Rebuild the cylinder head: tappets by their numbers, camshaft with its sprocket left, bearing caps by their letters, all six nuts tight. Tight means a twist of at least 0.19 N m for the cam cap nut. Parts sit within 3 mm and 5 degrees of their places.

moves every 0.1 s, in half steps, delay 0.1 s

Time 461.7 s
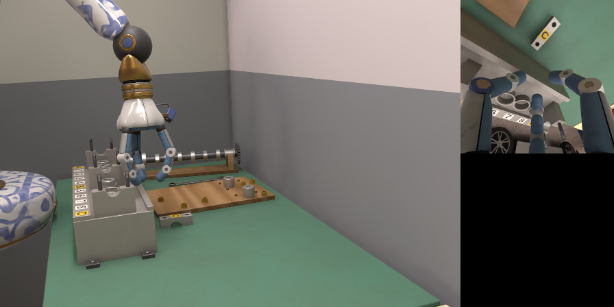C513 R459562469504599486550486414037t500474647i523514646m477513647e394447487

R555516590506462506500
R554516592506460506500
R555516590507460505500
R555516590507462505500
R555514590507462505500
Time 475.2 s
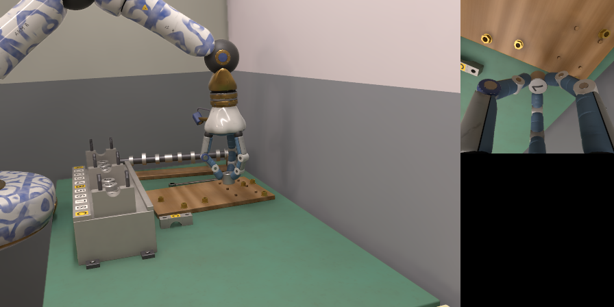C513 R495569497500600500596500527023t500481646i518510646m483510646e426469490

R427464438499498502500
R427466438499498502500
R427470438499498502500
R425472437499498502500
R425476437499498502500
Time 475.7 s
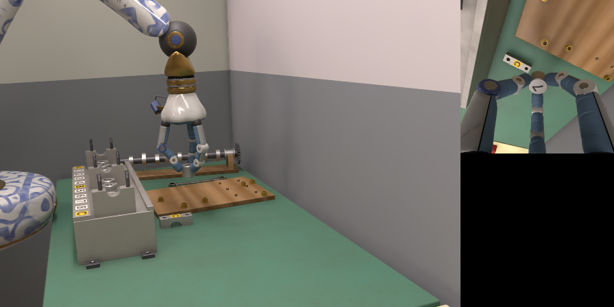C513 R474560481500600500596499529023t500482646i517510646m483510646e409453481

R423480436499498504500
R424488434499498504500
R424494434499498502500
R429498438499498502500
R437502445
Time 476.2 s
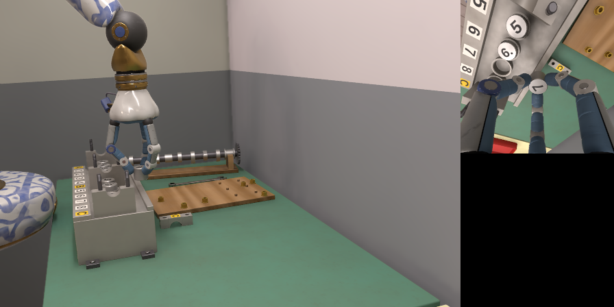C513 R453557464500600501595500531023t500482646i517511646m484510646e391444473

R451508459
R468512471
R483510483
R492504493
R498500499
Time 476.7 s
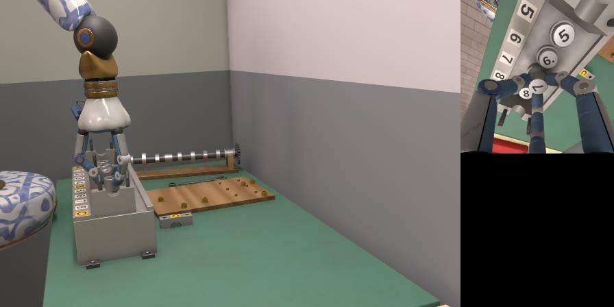C513 R443559456499600500595500531023t500482646i517511646m483510646e384442469

hold
hold
R498502499500504500500
R498504499500510500500
R498504499
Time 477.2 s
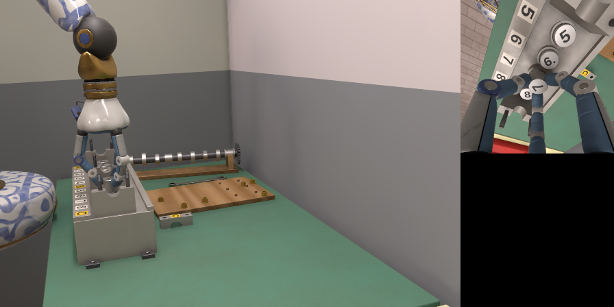C513 R442559456499600500596501529023t500482646i517511646m484510646e384442469

R498504499
R500508500
R500508500
R500506500
R500504500t500508497i490493495m510495495
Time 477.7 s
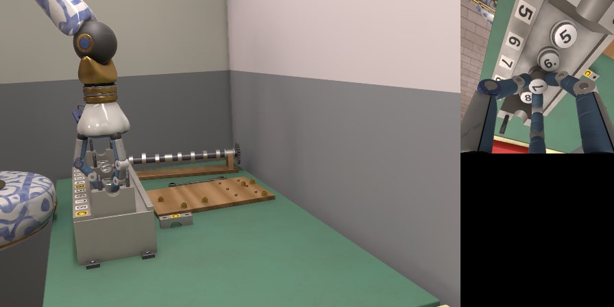C513 R442561456499600500596501527023t500482646i517511646m484510646e386442470

Rt500503499i496498499m503498499
Rt500499500i501500500m499500500
R500500500t500499500i501501500m499501500
Rt500498500i501501500m499501500
Rt500498500i502501500m498501500
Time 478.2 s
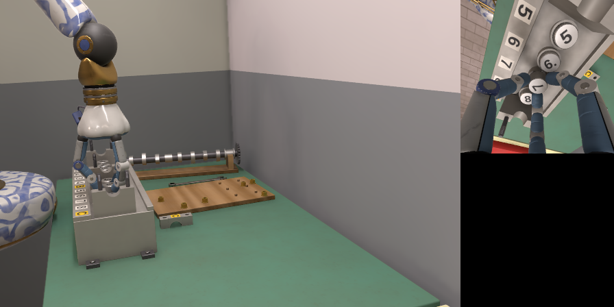C513 R442562456499600500596501527027t500480647i519512647m482511646e386442470

Rt500498500
Rt500497500m498501500
hold
hold
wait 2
R500482500
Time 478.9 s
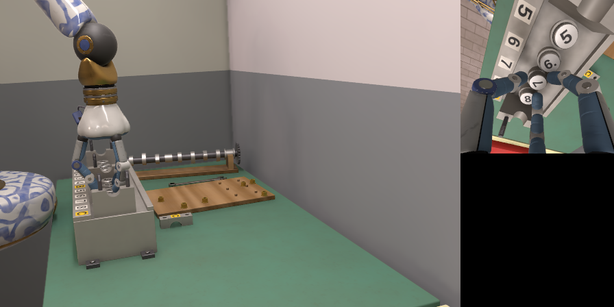C513 R442562456499600500596501527032t500476647i521512647m479512647e386442470

R499462502t500498500i502501500m498501500
R500448513t500492500i507504500m493504500
R504444525503500499500t500487500i511506500m488507500
R506456547504498499500t500484500i515508500m485508500
R507472568506496502500t500483500i516509500m484509500
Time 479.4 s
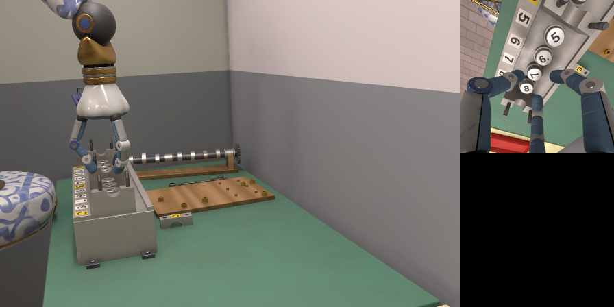C513 R443551459500600501596500527046t500468647i526516647m474515647e378441469

R509486586508494503500t500482500i516509500m484509500
R511496600510492502500t500482500i516509500m484509500
R511500604512492502500t500482500i516509500m484509500
R513502607512492502500t500483500i516509500m484509500
R513504607511492500500t500487499i512507499m488507499
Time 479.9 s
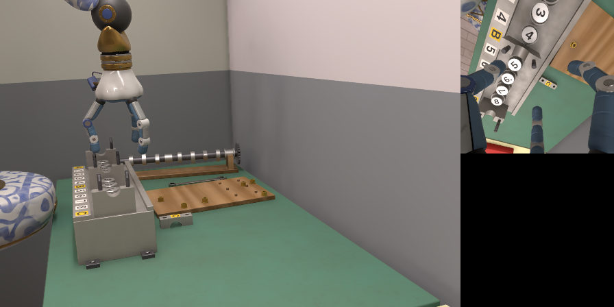C513 R446548482498600508595499532102t500440647i550529647m449529647e379441472

R511506604511492500500
R511512604513494500500
R511518604513494500500m499501500
R511522604513492500500
R513524605513492498500
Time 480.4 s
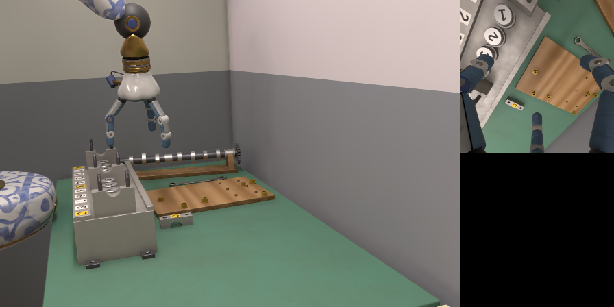C513 R450550511497599516592497539128t500428646i562536646m438536646e388443479

R514526603511492498500e537522545
R512524602511492498500
R512524602513494500500
R512526602513494500500
R512526602511492498500
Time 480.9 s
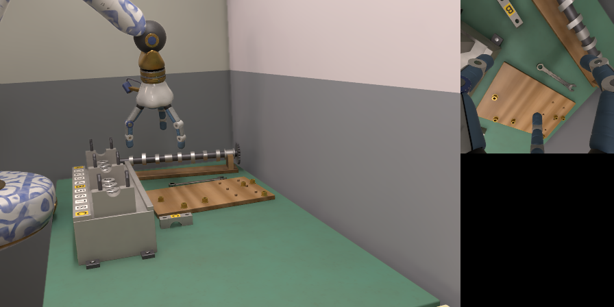C513 R454556540495597526589492545129t500427646i562536646m438536646e399450491

R512526602511492498500
R513528594510494497500
R511530582507498498500
R506532560
R505530534503500499500
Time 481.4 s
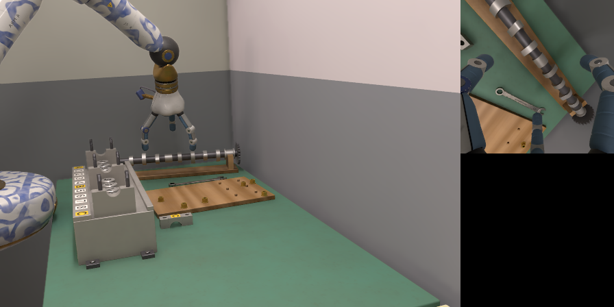C513 R457563566494594532586488549129t500427646i562536646m438536646e408460503

R503518514
R503506503503500499500
hold
hold
R498518506
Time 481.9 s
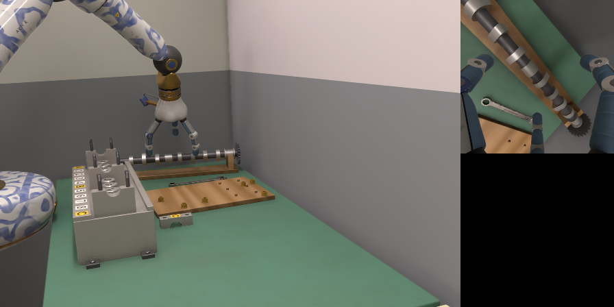C513 R458568571495594534586487549129t500427646i562536646m438536646e411463506

R498534512
R498538516500498500500
R497532514t500504500i497498500m503498500
R498522510t500507500i495497500m505497500
R500512506i495497500
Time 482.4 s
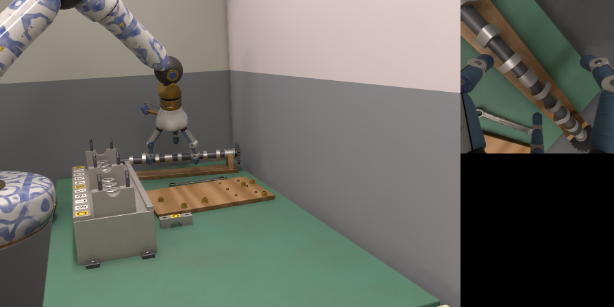C513 R458575574494594534586487550127t500428646i562536646m438536646e414467509

R499506502i495497500m505497500
Ri495497500m505497500
Rt500502500i495497500m505497500
Rt500503500i495497500m505497500
Rt500499500i495497500m505497500
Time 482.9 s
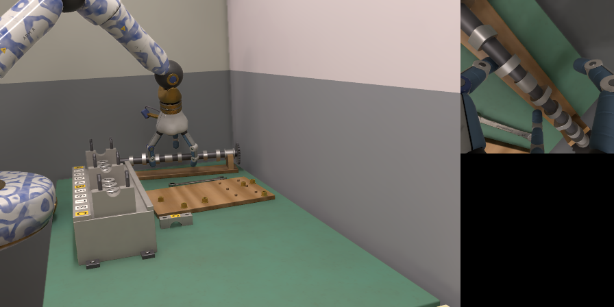C513 R458577575494594534586487550111t500434646i554531646m446531646e414468510

Ri495497500m505497500
Ri495497500m505497500
Ri495497500m505497500
Ri495497500m505497500
Ri495497500m505497500
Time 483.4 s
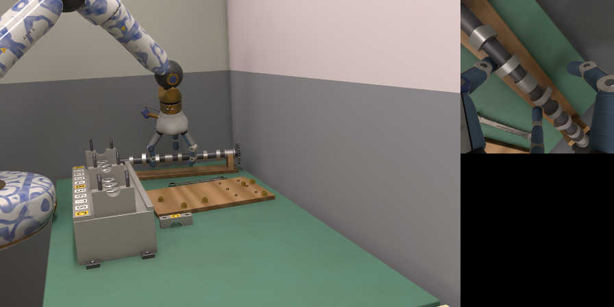C513 R458577575494594534586487550100t500433646i546527646m453527646e414468510

Ri495497500m505497500
Ri496497500m505497500
Ri496498500m504497500
Ri496498500m504497500
Ri496498500m504498500
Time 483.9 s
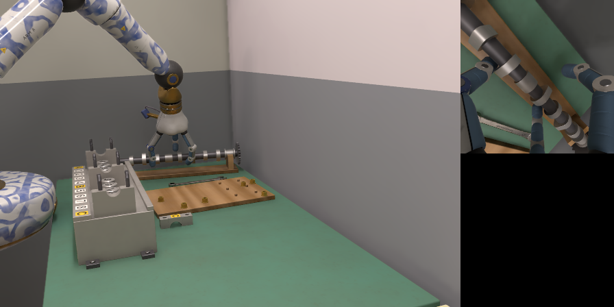C513 R458577575494594534586487550090t500433646i540523646m460523646e414468510

Ri496498500m504498500
Ri496498500m504498500
Ri496498500m504498500
Ri496498500m504498500
Ri496498500m504498500
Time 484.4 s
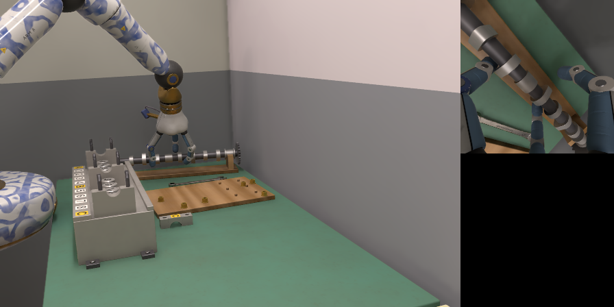C513 R458577575494594534586487550082t500433646i534520646m465520646e414468510

Ri496498500m499500500
Ri496498500m499501500
Ri496498500
Ri496498500
Ri496498500
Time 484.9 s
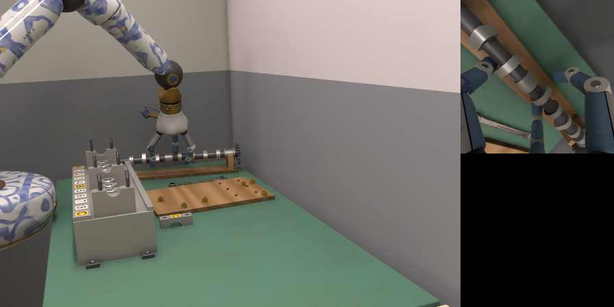C513 R458577575494594534586487550077t500433646i529517646m466520647e414468510

Ri496497500
hold
Ri496498500
Ri496498500
Ri496498500
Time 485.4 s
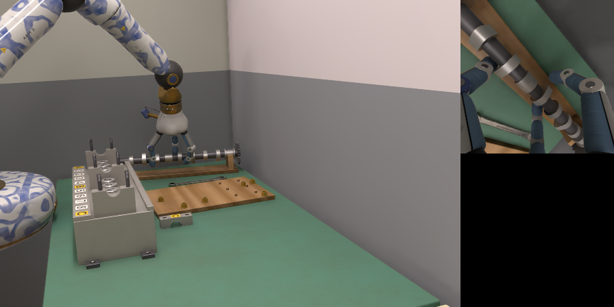C513 R458577575494594534586487550073t500433646i523514646m466520647e414468510

Ri496498500
Ri496498500
Ri496498500
Ri496497500
Ri496497500
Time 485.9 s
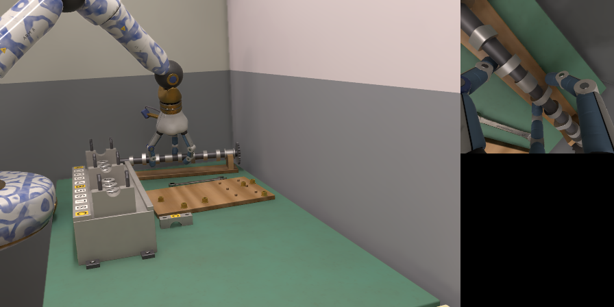C513 R458577575494594534586487550069t500433646i518511646m466520647e414468510

Ri496497500
Ri496498500
Ri496498500
Ri496498500
Ri496497500
